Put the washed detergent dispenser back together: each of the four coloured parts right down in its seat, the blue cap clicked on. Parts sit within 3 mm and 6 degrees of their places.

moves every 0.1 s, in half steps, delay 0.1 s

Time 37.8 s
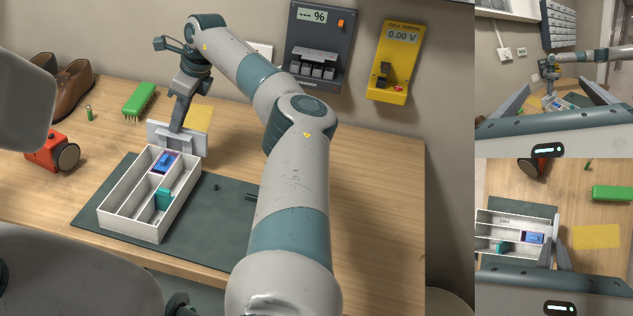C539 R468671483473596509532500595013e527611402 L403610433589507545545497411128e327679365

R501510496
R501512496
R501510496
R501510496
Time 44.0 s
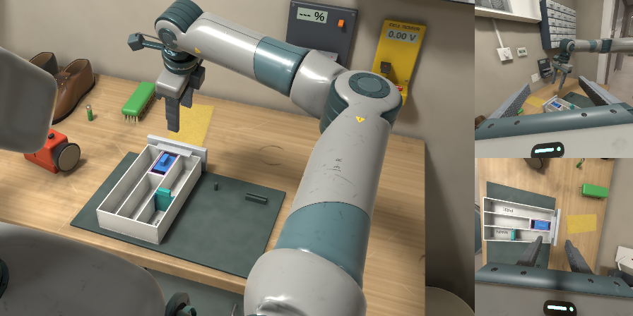C539 R473652468493594533533471590060e547597396 L403610433589507545545497411128e327679365

done
